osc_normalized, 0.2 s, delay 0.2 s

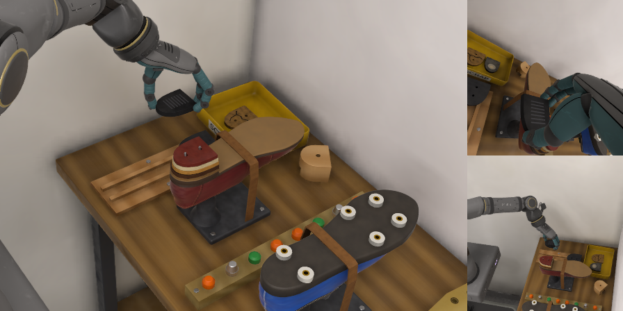R 458 150 207, 1 0 -100, 85 -52 1, 51, tips 12 7 104, 18 71 106, 3 70 105. Base. Camera -43 -575 914, 48 56 -68, 80 -60 6

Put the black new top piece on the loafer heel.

[-0.016, -0.089, 0.016, 0.000, 0.000, 0.000, 0.11, 0.000, 0.000, 0.000, 0.000, 0.000, 0.000, 0.000, 0.000, 0.000, 0.000, 0.000, 0.000]
